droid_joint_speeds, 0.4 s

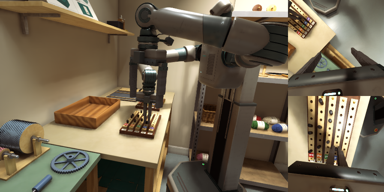R joints 82 0 -101 90 82 -79 24, 523 126 834, 0 0 -100, -92 38 0, 11. L joints 98 62 -85 92 -86 101 -119, 603 460 1065, 0 -1 -100, -50 87 0, 128. Torso joints 712. Base. Camera 708 1022 1229, -17 -95 -26, -99 16 5

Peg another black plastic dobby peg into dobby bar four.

[0.00, -0.01, 0.00, -0.01, 0.00, 0.00, 0.00, 0.81, 0.00, 0.00, 0.00, 0.00, 0.00, 0.00, 0.00, 0.00, 0.000, 0.000, 0.000, 0.000]
